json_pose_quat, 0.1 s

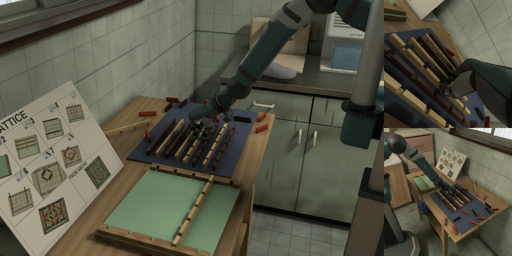R 62 657 33, 15 10 -98, -18 98 7, 0, tips 15 36 125, 16 56 127, 7 43 74. Base. Camera -997 128 662, 79 42 -45, 47 -88 1
{"arm": {"position": [0.062, 0.657, 0.033], "rotation": [0.077, -0.087, 0.992, 0.042], "gripper": 0.000, "thumb": [0.015, 0.036, 0.125], "index": [0.016, 0.056, 0.127], "middle": [0.007, 0.043, 0.074]}, "base": [0.000, 0.000, 0.000]}

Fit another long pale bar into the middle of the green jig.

{"arm": {"position": [0.062, 0.657, 0.032], "rotation": [0.076, -0.087, 0.992, 0.042], "thumb": [0.016, 0.043, 0.122], "index": [0.018, 0.047, 0.123], "middle": [0.007, 0.043, 0.072]}}
